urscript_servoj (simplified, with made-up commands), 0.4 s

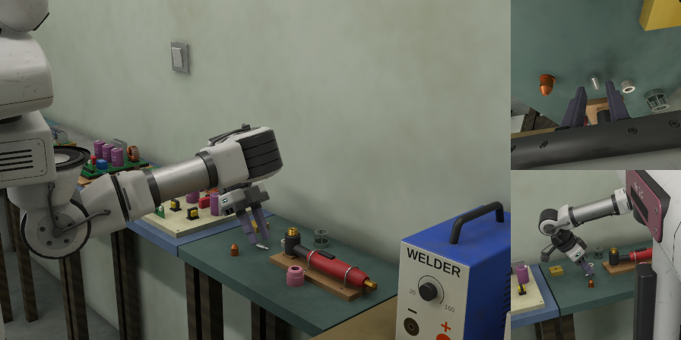R joints 5 101 -105 91 -93 102 -28, 712 243 849, 18 -46 -87, 93 37 0, 29. Torso joints 588. Camera 139 -1044 1467, 38 87 -31, 91 -41 -2
servoj([0.0871, 1.7650, -1.8300, 1.5944, -1.6186, 1.7754, -0.4873])
rq_move(188)
set_torso([0.588])

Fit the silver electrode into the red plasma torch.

servoj([0.0825, 1.7506, -1.8435, 1.5918, -1.6309, 1.7635, -0.4815])
rq_move(235)
